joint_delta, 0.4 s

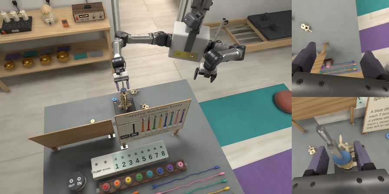R joints 117 61 -105 79 -68 43 -12, 675 -412 284, 77 38 -51, 44 -90 0, 54. L joints 129 12 -100 56 -57 109 -133, 560 80 393, 0 0 -100, 0 100 0, 94. Torso joints 336. Base. Camera 1340 -191 1258, -54 -5 -84, -18 98 5

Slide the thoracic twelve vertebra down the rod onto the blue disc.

R505510501509498505502505 L500500500501500500501500 B500500500
